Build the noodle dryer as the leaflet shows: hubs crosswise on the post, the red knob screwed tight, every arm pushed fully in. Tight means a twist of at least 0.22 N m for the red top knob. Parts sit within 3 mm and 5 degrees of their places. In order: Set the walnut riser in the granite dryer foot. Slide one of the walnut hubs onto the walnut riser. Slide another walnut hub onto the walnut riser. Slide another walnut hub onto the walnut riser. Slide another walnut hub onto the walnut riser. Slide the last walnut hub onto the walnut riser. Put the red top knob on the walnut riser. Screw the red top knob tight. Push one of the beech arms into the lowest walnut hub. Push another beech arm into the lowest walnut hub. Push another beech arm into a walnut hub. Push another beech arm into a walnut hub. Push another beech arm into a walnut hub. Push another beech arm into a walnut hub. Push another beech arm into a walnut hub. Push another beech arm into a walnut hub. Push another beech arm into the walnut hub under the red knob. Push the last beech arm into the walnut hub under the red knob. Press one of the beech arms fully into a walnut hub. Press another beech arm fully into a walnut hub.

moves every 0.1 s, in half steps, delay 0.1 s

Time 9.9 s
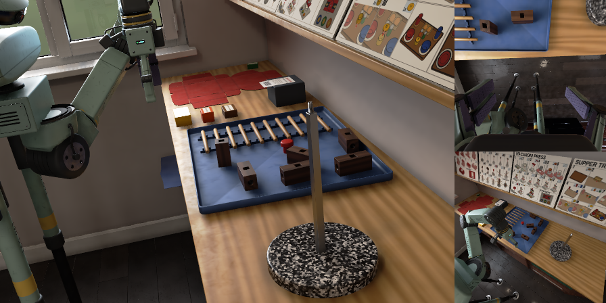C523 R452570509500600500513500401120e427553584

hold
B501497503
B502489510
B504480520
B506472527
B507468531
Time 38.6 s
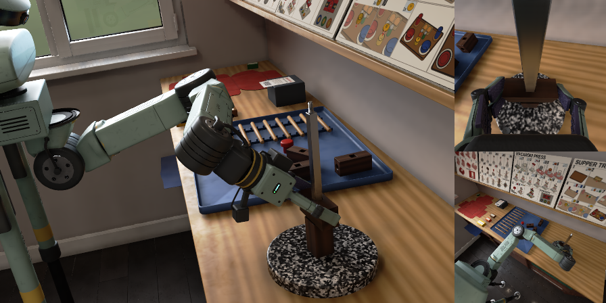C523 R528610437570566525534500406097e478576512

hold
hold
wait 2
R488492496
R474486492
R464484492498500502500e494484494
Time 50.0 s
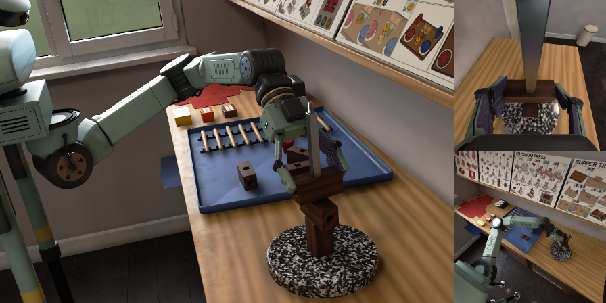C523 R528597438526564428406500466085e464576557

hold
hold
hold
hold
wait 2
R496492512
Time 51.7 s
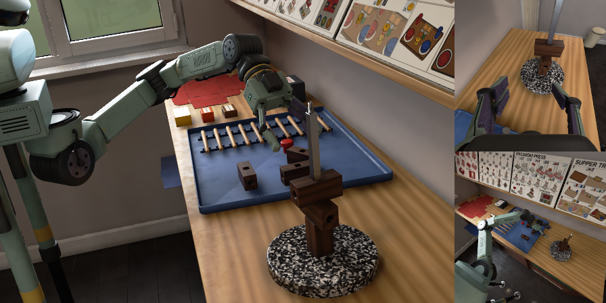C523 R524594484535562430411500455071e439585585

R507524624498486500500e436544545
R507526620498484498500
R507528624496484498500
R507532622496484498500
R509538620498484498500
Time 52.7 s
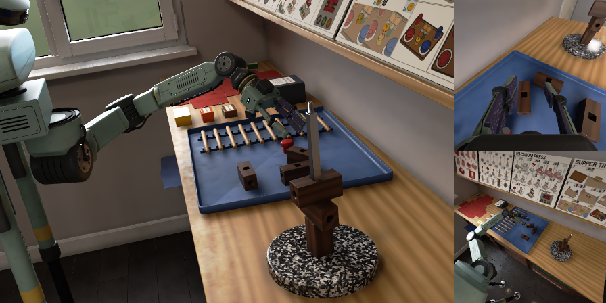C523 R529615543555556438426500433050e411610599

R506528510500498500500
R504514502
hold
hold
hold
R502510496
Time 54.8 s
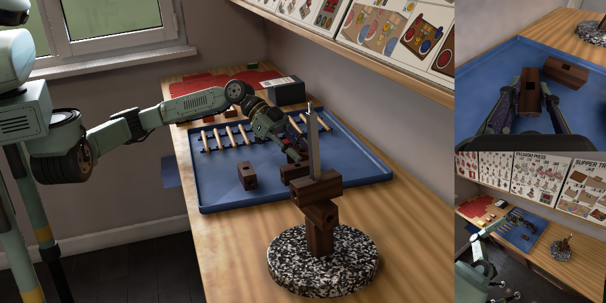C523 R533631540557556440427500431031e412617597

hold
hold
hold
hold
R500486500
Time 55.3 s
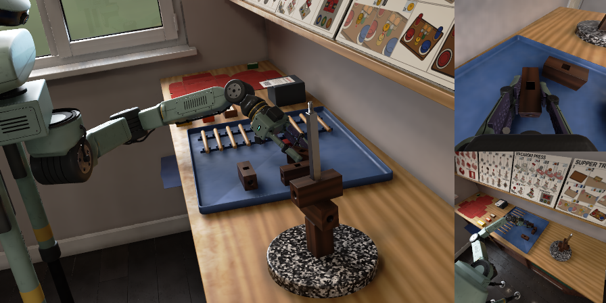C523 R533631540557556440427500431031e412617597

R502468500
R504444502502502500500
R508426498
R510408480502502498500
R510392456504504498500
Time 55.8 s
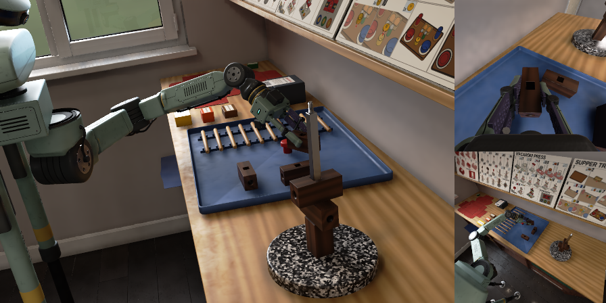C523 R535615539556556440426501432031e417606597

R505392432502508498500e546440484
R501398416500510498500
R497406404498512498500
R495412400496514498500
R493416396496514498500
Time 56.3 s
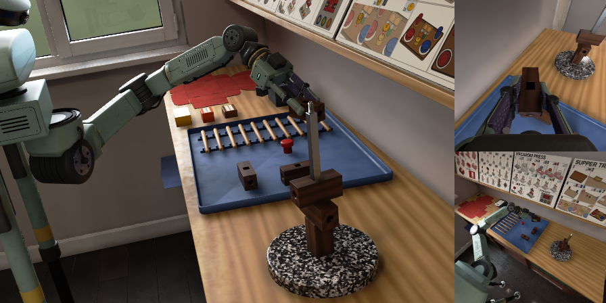C523 R535587516551556435420502440031e429590592

R493420396496514498500
R491422392496514498500
R489424390496512500500e552454452
R489428388496512500500
R489430386496514498500
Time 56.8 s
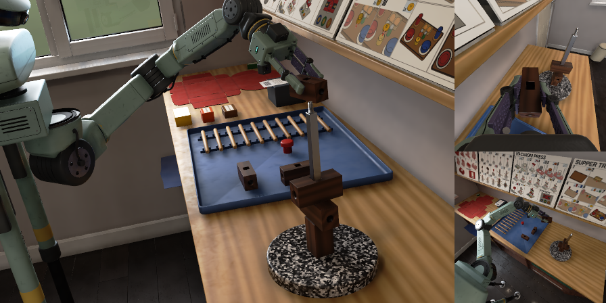C523 R533566486542554427413501450031e444576579

R487436386498514498500
R485440382498512500500
R485448382498512500500
R485456382500512500500e547466418
R487476392502510502500
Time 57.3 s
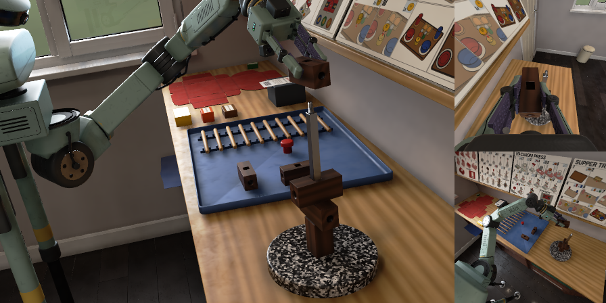C523 R530551454532554422408500462031e457563559

R487494406504510502500
R491506442
R494514472
R498510490500500500500
hold
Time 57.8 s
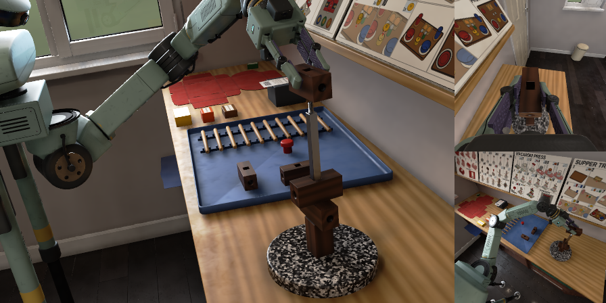C523 R528552439528556422406500466031e461561550

hold
hold
R500512500
R500526500
R502534500
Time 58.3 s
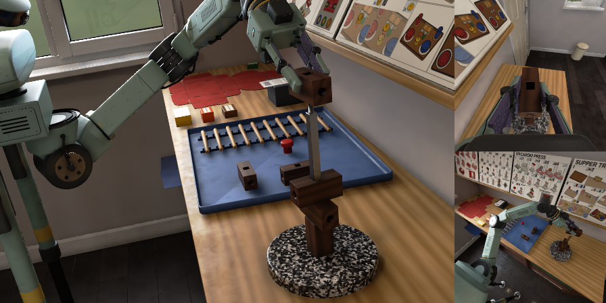C523 R527555439528556422406500466031e461562551

R502534502
R500540502
R498546500
R500560500
R500574500
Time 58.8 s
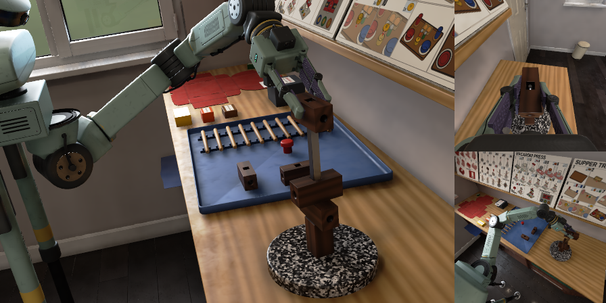C523 R528567439528556422406500466031e461566555

R500580500e506540522
R500578500
R500564502
R500548502
R500534500
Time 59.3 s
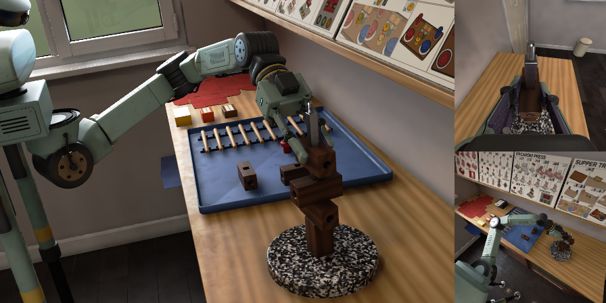C523 R528586439528556422406500466031e462575560

R500524500500500500519
hold
hold
hold
hold
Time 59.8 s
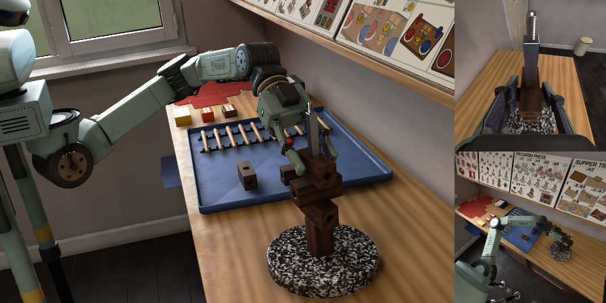C523 R528589439528556422406500466050e462576561

hold
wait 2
R496494512
R492486524
R490476530
R490470532
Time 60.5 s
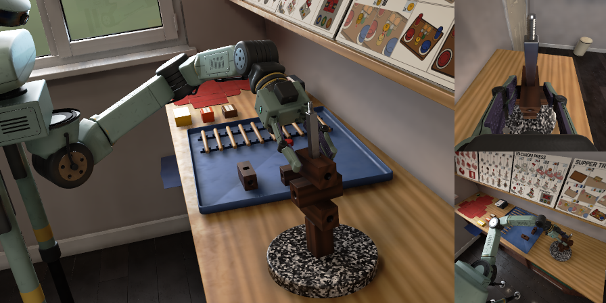C523 R526587443528556422406500466050e460575563

R496460544500502502500
R499452560500502502540
R503462580500502502540
R505480592500504500540e478528538
R507504604502504500540e476540542
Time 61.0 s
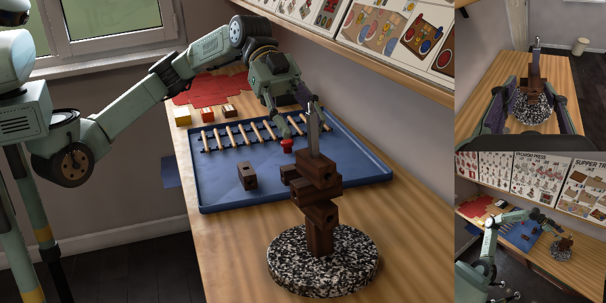C523 R525576459527556422406499467056e454577571

R505524614506504502540
R503540618508506502534
R503548616508506502500
R505558612508504502500
R503564610508504502500
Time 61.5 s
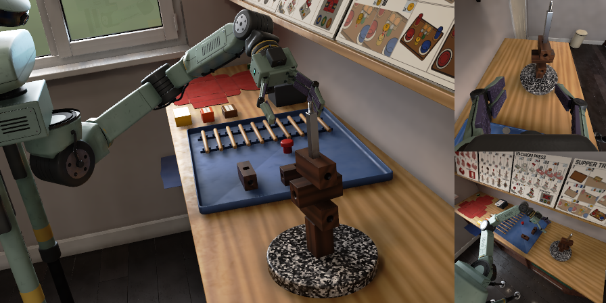C523 R526585489523560423404500471099e444588583

R503572606508504502500e472546528
R503576600508504502500e474552524
R503584590508506502500e474546520
R505588582508506502500
R505584560
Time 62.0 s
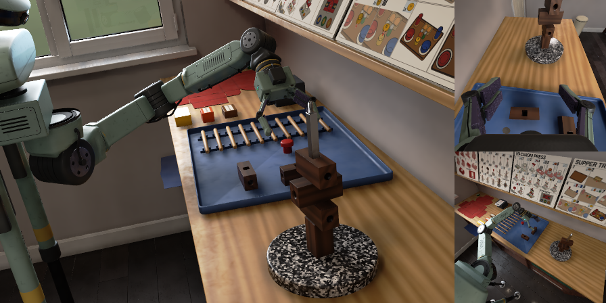C523 R527606516519565426403500475102e436601590

R504576538504502502500
R502556518
R502532506
R502514498
hold
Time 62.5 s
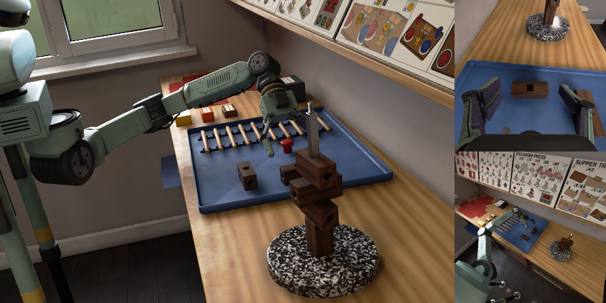C523 R528620524517567427403500477102e434607591

R500502500
R500500500
hold
hold
R502514494
R502530488
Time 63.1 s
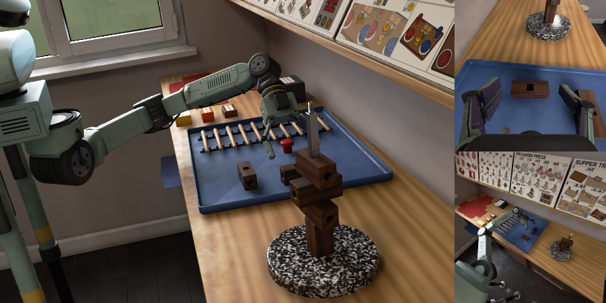C523 R528622523517567428403500477102e434608591

R504540484
R504540484
R502536486
R502528490
R502516494
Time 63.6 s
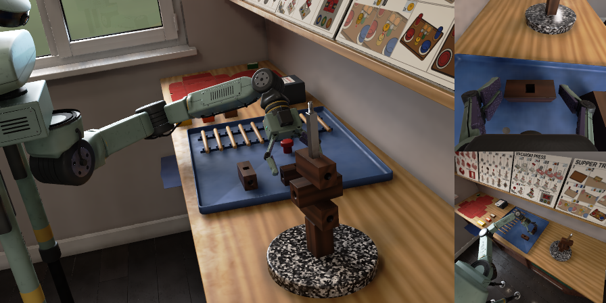C523 R529632519517567428403500477102e434613590

hold
hold
R500500500500500500469
hold
hold
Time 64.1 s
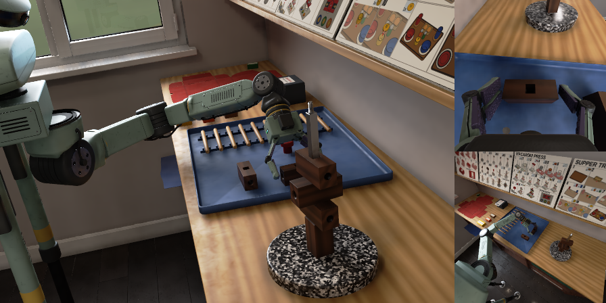C523 R529632519517567428403500477097e434613590

hold
hold
hold
hold
hold
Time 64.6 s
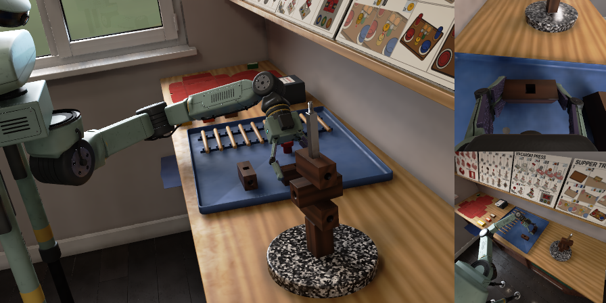C523 R529632519517567428403500477084e434613590

hold
hold
R500486500e502502498
R500470498
R498450488
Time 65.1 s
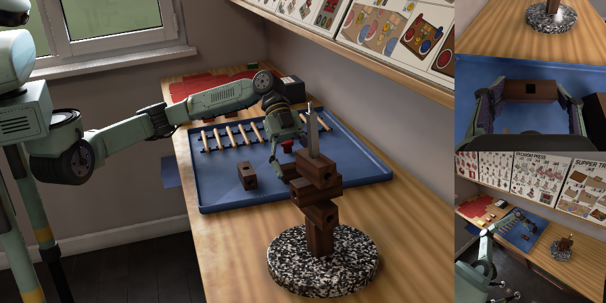C523 R529629519517567428403500477083e435612589

R496434474
R494416454
R493404436500498502500
R493398426
R493398420
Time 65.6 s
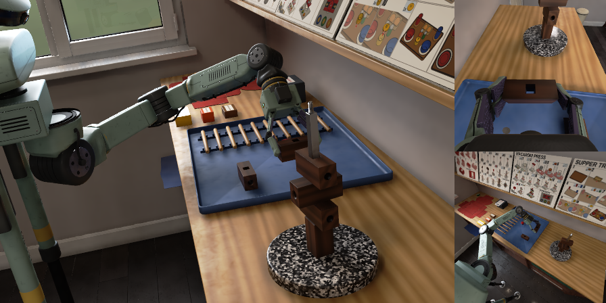C523 R527606505517567428403499476083e441597586

R493400416
R493406416498498500500
R493408414e532440458
R493408412498498500500e536444450
R495412410498496500500
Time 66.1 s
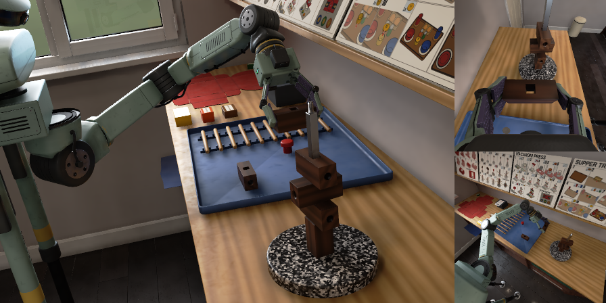C523 R526580482518567428403499475083e451579575

R497414408498496500500
R499416406498496500500
R499418402498494498500
R503424396498492498500
R505434396500492498500
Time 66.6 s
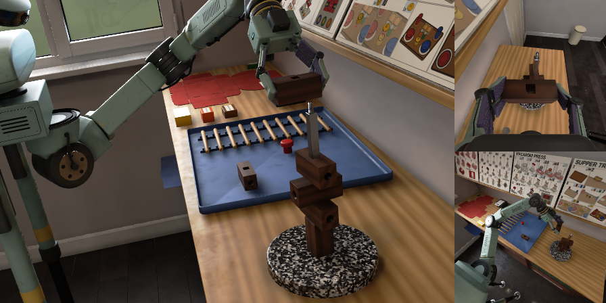C523 R526557455521567429405498470083e458561555

R509458410500494496500e525468424
R511482426500494496500e529496440
R510502452e522508464
R506512476e512508486
R502510492
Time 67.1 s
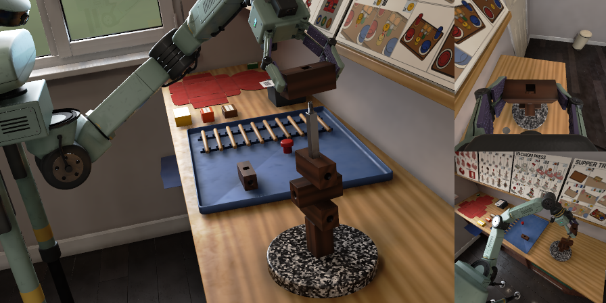C523 R528553438525567430406500467083e464558541

R502506498
hold
hold
hold
R500510500
R500522500
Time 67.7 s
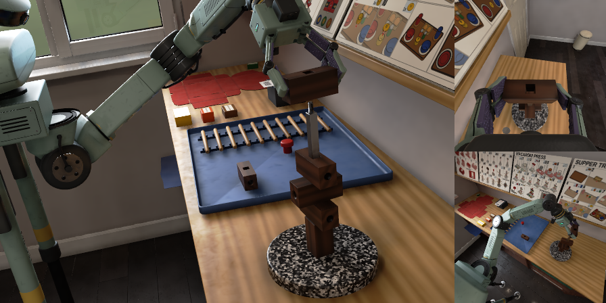C523 R528554437525567430406500467083e464559542

R500532500
R498536500
R500538500
R500544502502500500500
R500558500
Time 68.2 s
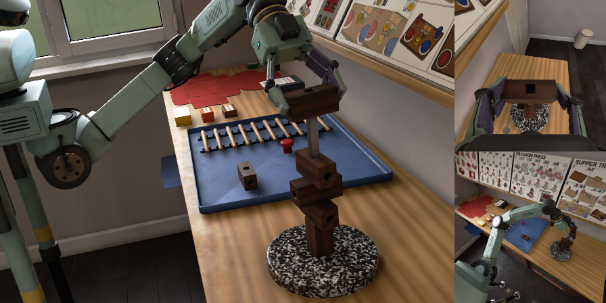C523 R528563437525567430406500466083e465563546

R500568500
R500558500
R500544500
R498530500e504520510
R500522500500500500519
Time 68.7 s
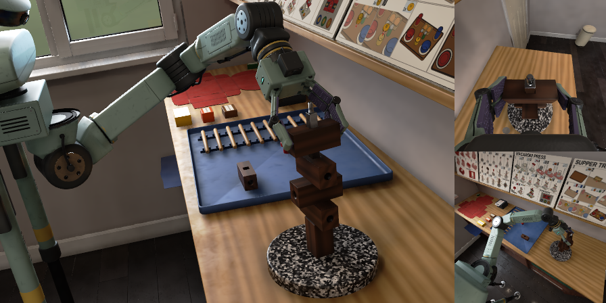C523 R528578437525567430406501466083e465569551

R500512500
hold
hold
hold
hold
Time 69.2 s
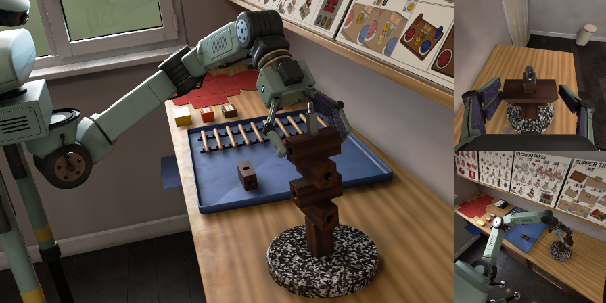C523 R528580437525567430406501466102e466570551

hold
hold
R496494512
R492486526
R488480540
R484482550
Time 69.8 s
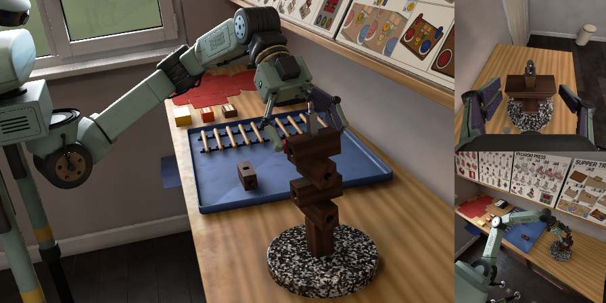C523 R526577442525567430406501466102e463569555

R477490572498502500500
R471498592498504502460
R469512606498506502460e457546578
R465524614496508500460e451562582
R465532614496508500460e445566578
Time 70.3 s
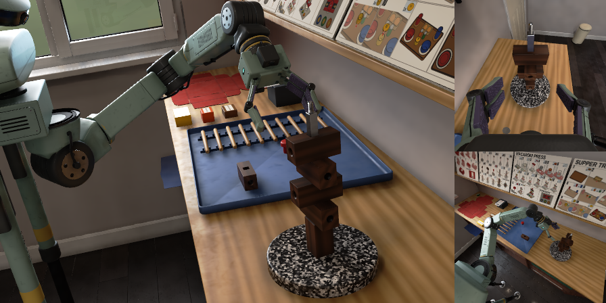C523 R518578467523565428405500470088e452578574

R465538616496508502462
R465542612496508502500
R465546610496508500500
R465550610494508500500e434580549
R465552608494508500500e436580539
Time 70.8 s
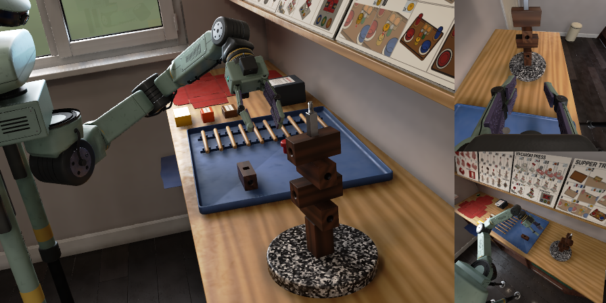C523 R508590497519561423403499475050e433598591

R465558606496508500500e434576531
R465562602496506500500e436574523
R465568596496506498500
R467574588496506498500
R473574564496506500500
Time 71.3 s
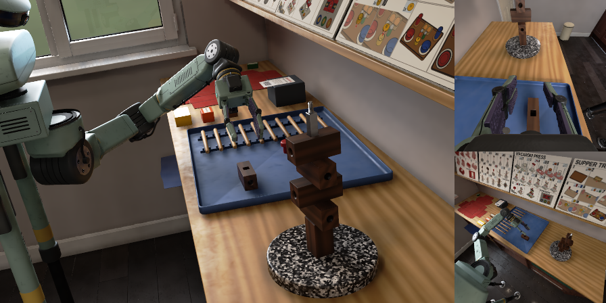C523 R499607524516557419402500481050e415619597

R482570540
R492552520500502500500
R498532506
R500516500
R500506500
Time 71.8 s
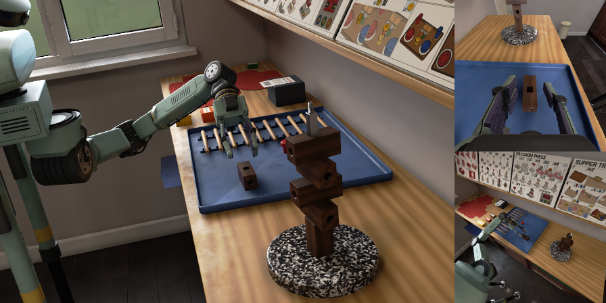C523 R496619530515556418402500482050e409627596

hold
hold
R500510496
R502520492
R502530488
R502532488
